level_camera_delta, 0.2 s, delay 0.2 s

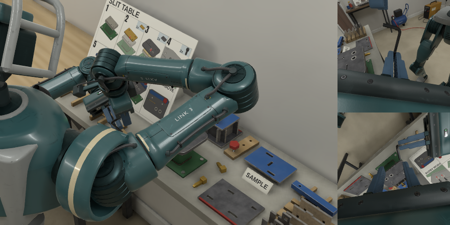R -114 849 1062, 10 93 34, -36 -28 89, 40. L -141 935 1117, 40 31 -86, -87 42 -25, 4. Base. Camera 1070, 0 62 78, 100 0 0

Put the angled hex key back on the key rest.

R609496477488530504500 L511531531571546451496 B500500500
